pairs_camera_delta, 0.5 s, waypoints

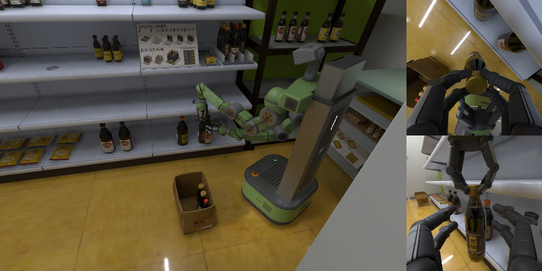R 51 -79 1741, -89 -30 35, 46 -52 72, 67, tips 18 -41 147, 18 42 147, -18 42 147, -18 -41 147. L -10 -135 1736, -1 80 60, 58 -48 65, 14, tips 20 18 144, 18 -12 144, -18 -13 144, -18 19 145. Base. Camera 1489, 3 -80 -60

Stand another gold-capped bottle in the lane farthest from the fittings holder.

R: position x=-48 y=-16 z=+21 rotation rx=+0.1 ry=-0.1 rz=+0.1 grip=-27 thumb thumb_x=+0 thumb_y=+8 thumb_z=+0 index index_x=+0 index_y=-9 index_z=+0 middle middle_x=+0 middle_y=-9 middle_z=+0 ring ring_x=+0 ring_y=+9 ring_z=+0 | L: position x=+0 y=-2 z=-2 rotation rx=+0.1 ry=+0.0 rz=+0.0 grip=-14 thumb thumb_x=-2 thumb_y=-24 thumb_z=-12 index index_x=+3 index_y=+39 index_z=-30 middle middle_x=+3 middle_y=+38 middle_z=-28 ring ring_x=+3 ring_y=-41 ring_z=-24 | base forward=+0 left=+0 turn_left=+0.0
